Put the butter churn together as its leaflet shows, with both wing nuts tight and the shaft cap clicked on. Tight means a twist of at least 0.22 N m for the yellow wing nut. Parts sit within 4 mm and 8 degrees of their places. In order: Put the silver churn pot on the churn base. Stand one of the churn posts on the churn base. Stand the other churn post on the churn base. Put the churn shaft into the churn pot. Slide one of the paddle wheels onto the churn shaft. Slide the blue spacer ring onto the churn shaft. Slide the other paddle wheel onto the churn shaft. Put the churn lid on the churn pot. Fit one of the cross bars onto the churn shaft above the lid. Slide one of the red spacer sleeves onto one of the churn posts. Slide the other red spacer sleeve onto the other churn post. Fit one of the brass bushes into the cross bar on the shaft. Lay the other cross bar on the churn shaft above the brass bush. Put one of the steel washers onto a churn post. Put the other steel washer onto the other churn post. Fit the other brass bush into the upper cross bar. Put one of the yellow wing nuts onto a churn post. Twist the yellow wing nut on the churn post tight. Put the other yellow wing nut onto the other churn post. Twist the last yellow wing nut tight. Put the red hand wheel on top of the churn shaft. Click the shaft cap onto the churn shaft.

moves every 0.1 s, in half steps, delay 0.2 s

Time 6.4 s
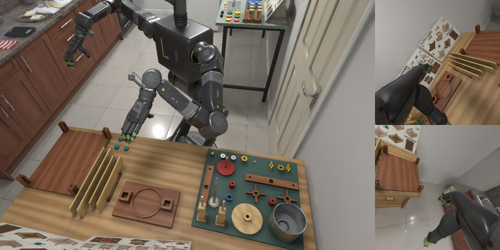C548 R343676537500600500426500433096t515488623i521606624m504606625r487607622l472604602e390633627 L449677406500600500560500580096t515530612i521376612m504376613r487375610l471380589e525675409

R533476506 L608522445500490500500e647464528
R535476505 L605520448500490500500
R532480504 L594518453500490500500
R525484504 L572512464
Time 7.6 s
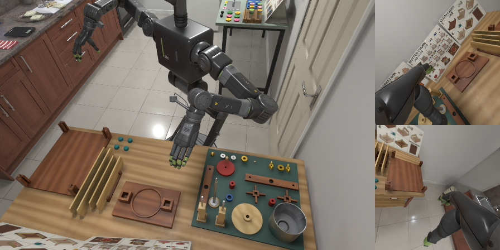C548 R359666539500600500426500433096t515488623i521606624m504606625r487607622l472604602e398625631 L497687382499600500547500588096t515531612i521376612m504376613r487375610l471380589e572675428

R535476505 L608522445500490497500
R532476504 L607522444500490497500
R532476504 L604522443499490498500
R531478502 L603522444499490498500
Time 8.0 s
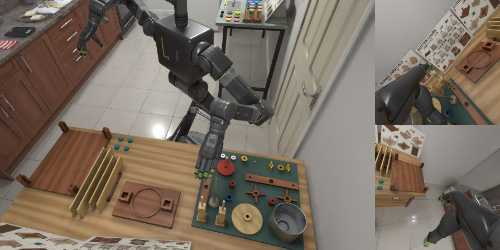C548 R366661540500600500426500433096t515488623i521606624m504606625r487607622l472604602e401622633 L519691372499600501540500592096t515531612i521376612m504376613r487375610l471380589e574686438

R530478504 L604522446499490498500
R530480504 L606526445499490498500
R527480503 L603532444499490498500e509500513
R527482503 L599538447500490500500e510496510
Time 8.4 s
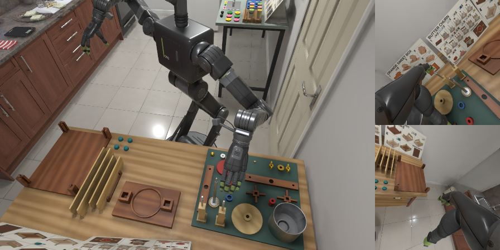C548 R373657541500600500426500433096t515488623i521606624m504606625r487607622l472604602e405620634 L540696361499600500534500594096t515531612i521376612m504376613r487375610l471380589e575690442

R524482503 L598540448499490498500
R521482502 L598540448499490498500
R520486503 L599540447499490498500
R517486503 L599540447499490498500
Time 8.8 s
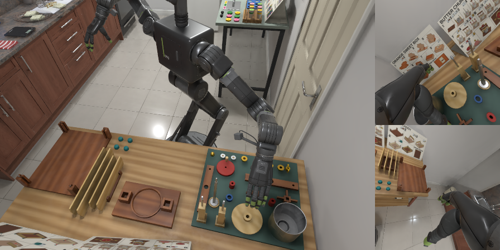C548 R377654542500600500426500433096t515488623i521606624m504606625r487607622l472604602e407618635 L558703352499600501529500596096t515531612i521376612m504376613r487375610l471380589e577689443

R516488501 L599542447499490498500
R513488501 L598540448499490498500
R508492501 L592540450499490498500
R507492503 L581538455499492498500
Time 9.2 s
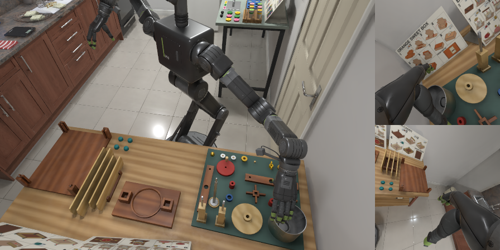C548 R382651542500600500426500433096t515488623i521606624m504606625r487607622l472604602e409617636 L580713341499600501522499598096t515531612i521376612m504376613r487375610l471380589e576684438

R504496502 L556536468499494498500
R501496502 L532532482
L510520493498498497500
hold
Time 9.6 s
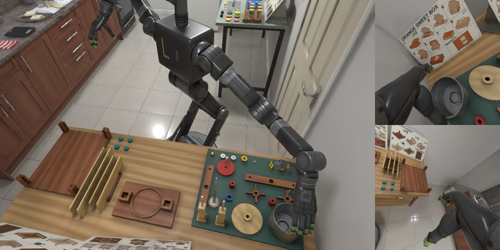C548 R383650543500600500426500433096t515488623i521606624m504606625r487607622l472604602e410617636 L590720336499600501519499598096t515531612i521376612m504376613r487375610l471380589e574678432

hold
hold
L497498500
hold
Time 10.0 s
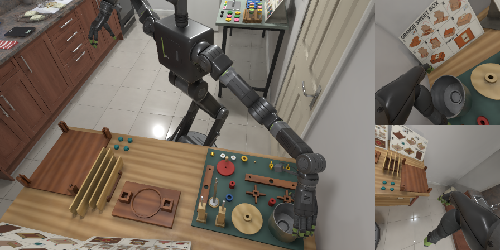C548 R383650543500600500426500433096t515488623i521606624m504606625r487607622l472604602e410617636 L591721336500600500518500598096t515531612i521376612m504376613r487375610l471380589e574678432

hold
R494500499 L494496499
hold
R494500499
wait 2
L497510502
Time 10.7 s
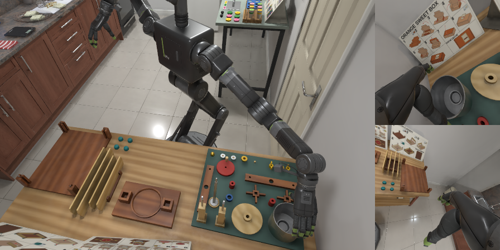C548 R383650542500600500426500433096t515488623i521606624m504606625r487607622l472604602e410616636 L590721336500600500518500598096t515531612i521376612m504376613r487375610l471380589e574678432

L495526503
L495542503
L497548502
L497544500
L497534500
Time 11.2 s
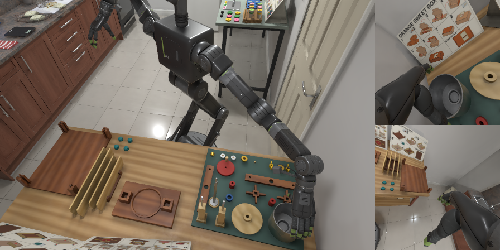C548 R383650542500600500426500433096t515488623i521606624m504606625r487607622l472604602e410616636 L590728336500600500518500598096t515531612i521376612m504376613r487375610l471380589e572681432

R496500501 L497518500498500501500
hold
hold
hold
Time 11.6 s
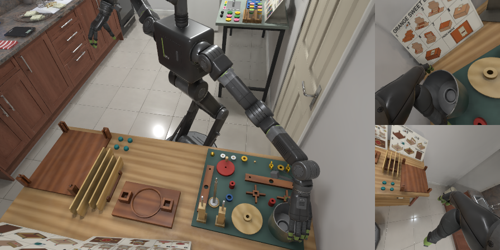C548 R382650542500600500426500433096t515488623i521606624m504606625r487607622l472604602e410617636 L590733336500600500518500598096t515531612i521376612m504376613r487375610l471380589e571682432

hold
Lt500497502i500503502m500502502r500503502l501503503
Lt500492505i500508506m500508506r500508506l501508508
Lt500488507i500512508m500512508r500512508l501512510
Li500512508m500512508r500511508l500512509
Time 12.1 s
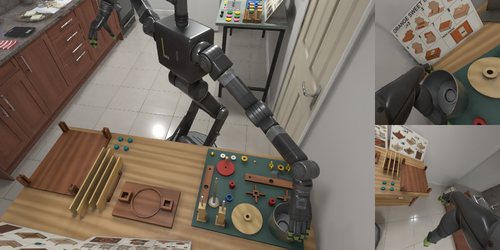C548 R382650542500600500426500433096t515488623i521606624m504606625r487607622l472604602e410617636 L590733336500600500518500598096t515528614i521379614m504378616r487378612l472383593e571682432

Lt500500501i500512507m500512507r500512506l500510507
Lt500502498i500503501m500500499r500504502l500501501
Lt500490503i499509502m500501498
Lt501476508i499511502m500502498
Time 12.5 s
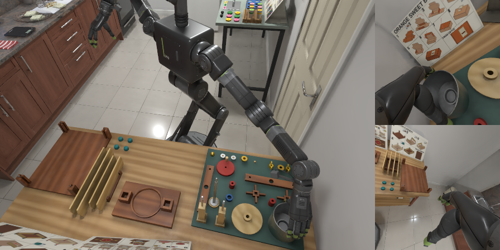C548 R382650543500600500426500433096t515488623i521606624m504606625r487607622l472604602e410616636 L590732336500600499518501598096t515526616i521387621m504389623r487392620l472395602e571682432

Lt501472509i499513504m500507501r500499500
Lt500474507i499517505m500511503r500501501l500501500
Lt500474506i499519506r500505502l500503502
Lt499475505r501506502
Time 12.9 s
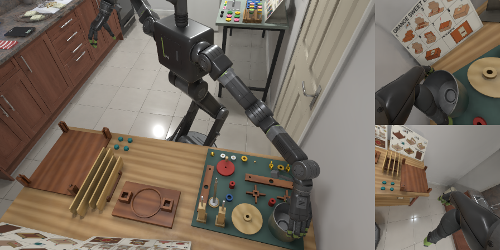C548 R382650543500600500426500433096t515488623i521606624m504606625r487607622l472604602e410616636 L590733336500600500518500598096t516520619i521387619m504387621r487389620l472393601e571682432

Lm501512503r501506502
hold
L496492498
L496472498
L492446489t498476505r501506502
